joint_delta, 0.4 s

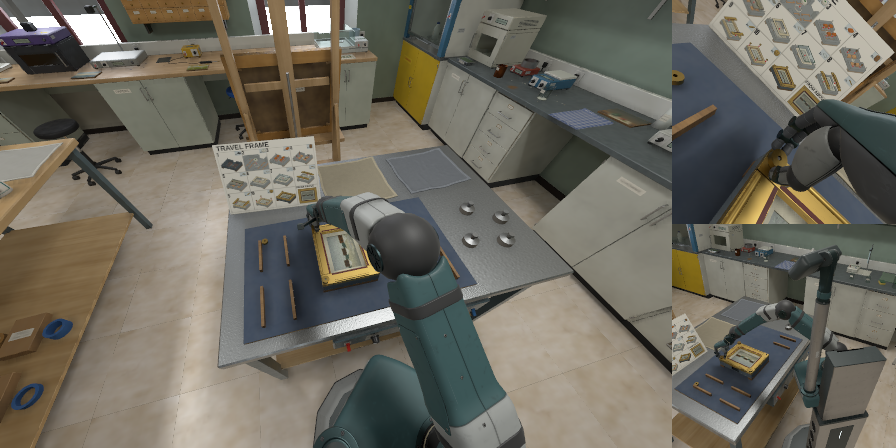R joints -60 49 82 11 6, 390 605 93, -5 4 -100, 57 82 0, 19, tips 9 28 124, 24 61 125, 7 63 125. Torso joints 690. Base. Head 36 51. Camera 2 218 776, 51 37 -78, 59 -81 0

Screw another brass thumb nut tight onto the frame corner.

R501500500500501516t505494500i500511500m500509499 B500500500 E501500
